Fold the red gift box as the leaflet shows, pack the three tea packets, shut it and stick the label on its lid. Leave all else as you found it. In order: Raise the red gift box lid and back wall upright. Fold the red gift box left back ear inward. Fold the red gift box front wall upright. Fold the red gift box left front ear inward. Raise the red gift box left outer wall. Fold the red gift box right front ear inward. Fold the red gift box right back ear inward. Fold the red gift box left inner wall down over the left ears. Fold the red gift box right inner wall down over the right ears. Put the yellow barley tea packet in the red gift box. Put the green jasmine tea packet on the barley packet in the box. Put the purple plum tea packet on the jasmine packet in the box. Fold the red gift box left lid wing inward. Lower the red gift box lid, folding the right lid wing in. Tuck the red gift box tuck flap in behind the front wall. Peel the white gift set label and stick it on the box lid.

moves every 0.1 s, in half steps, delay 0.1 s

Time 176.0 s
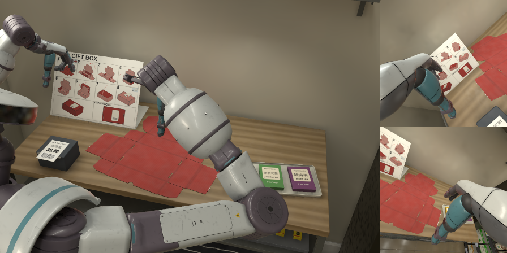C536 R490683512500600501547499588119t521486652i530630654m506630655e547691420 L375690594500600500452501412087t522514652i524371653m507442611e285706525

Li498500500m501502489
hold
hold
Rt500496499i500506498m500502499
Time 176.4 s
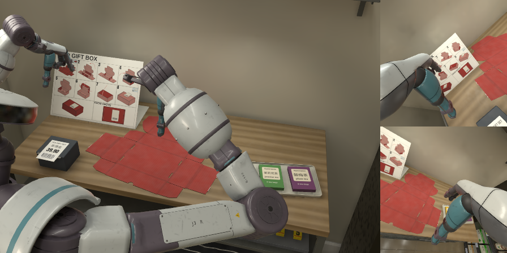C536 R490683512500600501547499588119t521486652i530630654m506630655e547691420 L375690594500600500452501412085t522514652i522371653m508446593e285706525

Rt500486493i500515492m500511494
Rt500478486i500522485m500515489
Rt500476483i500524480m500524482
Rt504483485i500517484m500516486
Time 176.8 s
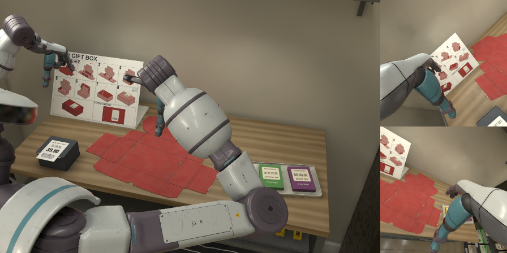C536 R490683512500600501547499588119t521468642i530647645m506643646e547691420 L375690594500600500452501412085t522514652i521370653m508446593e285706525

Rt502491491i500509490m500512489
Rt498497496m500506494
Rt497499498
R499504502500498500500t499502501i500498502m500499502 L506502497t500498501i500502501
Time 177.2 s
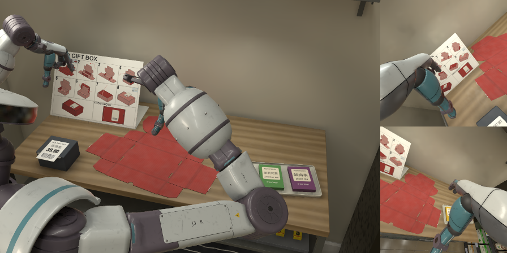C536 R490683512500600501547499588119t522456630i530659631m506659632e547691420 L375690594500600500452501412085t522514652i521370653m508446593e285706525

R490528518500484500500i500499501m500500501e507492483 L539516487500496500500t500495501i500505501
R480552532498470499500t500508506i500494504m500497502e510498478 L574532477499494502500t500492501i500508502
R479564539500464500500t500501500i500499500m500499500e501520487 L593542476499494502500t500490501i500508501
R479568541500462500500t500506504i500496503m500497502e495536493 L597542478499492502500t500489501i500506499
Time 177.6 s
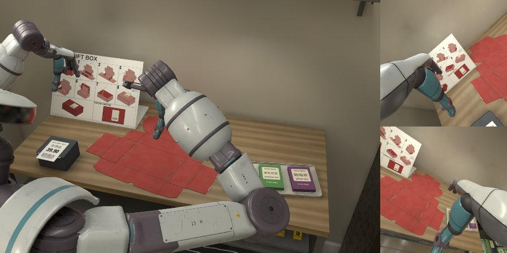C536 R487690516501600500534500594119t521461634i530655634m506658633e548690418 L385694591500600500455500411074t522508653i522382656m508446593e290708527

R475568541500462500500t500499499i500501500m500499501 L594540479497492501500t500492500i500504498
R473566540502462501500m500500501 L593538481498492499500
R473566540502462501500t500497498e482554504 L593542485500492500500t500498498i500504499
R476566539502462501500e480552507 L594542488499492502500t500495500i500507500
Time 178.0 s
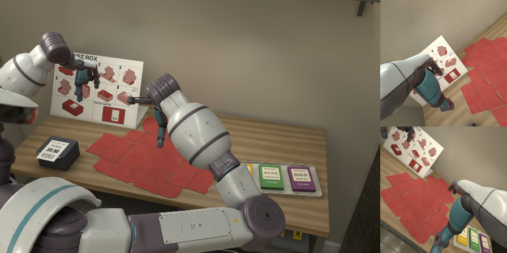C536 R483703524502600499510501600119t521461634i530656634m506657634e546698418 L403702587500600498460498408061t522498654i522388655m508446593e306714531

R475566541502462501500 L593544492499492502500t500491500i500510496
R475568541502464501500 L593548497499492502500t500491498i500506497
R475566541503464499500 L593548501500492500500t500490492i500504494
R476566539503462499500 L592550507498492499500t500494498i500505497
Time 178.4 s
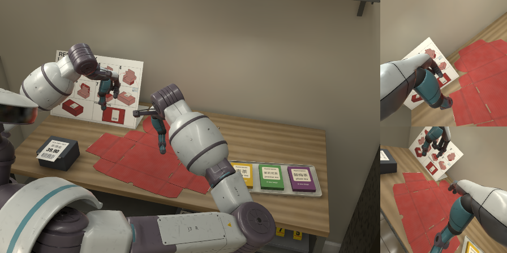C536 R477719534503600500478501598119t521459633i530656634m506657635e541707421 L426713585498600496466496406045t522488652i522398651m508446593e323719534

R474566538502462501500 L588552514498490499500t500488502i502515495m501500497
R476566539502462501500 L586554522500490500500t500503503i500500498m501500500e571508500
R475566541503462499500 L582558534500490500500t500501494m500500501
R475566541503464499500 L575558546500490500500t500495499i500502499m500500499
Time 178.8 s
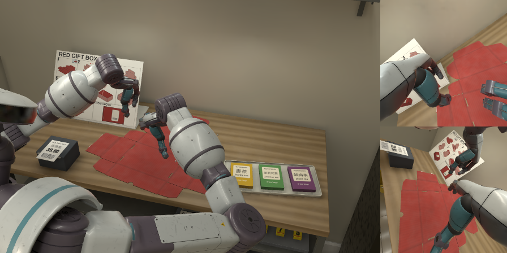C536 R471733542503600501451501587119t521459633i530656634m506657635e537713425 L445725589498600494473494404036t522482652i523406647m509446592e341722534

R475566541502464501500 L568560556500490500500t499504500i500498499m500500501
R476564539502464501500 L563562564500492500500t500502497i500497500m500500501
R477562538503464499500 L556562572501492498500t498503495
R480556532503468499500 L547560576501490498500t500500496e557486500
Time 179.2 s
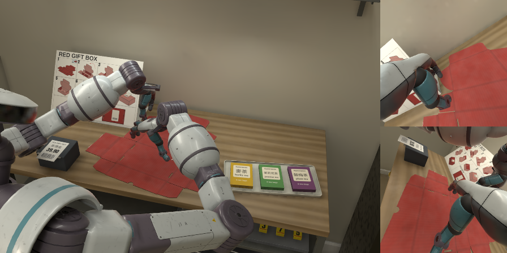C536 R467746550503600503431500573119t521459633i530656634m506657635e530718432 L458737599497600492479491403038t522483649i522403646m509446593e357722534

R487534520501482498500e486504522 L538554571501492498500
R496510507 L529542559501494498500
L517522532
L503506511
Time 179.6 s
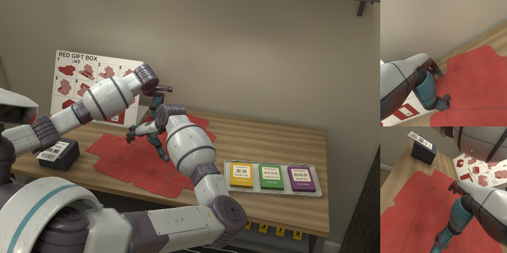C536 R464754555504600504421501562119t521459633i530656634m506657635e526720438 L468749615498599489486489402039t522483645i522401646m509446593e370718533

L496500503
hold
L499502502
hold
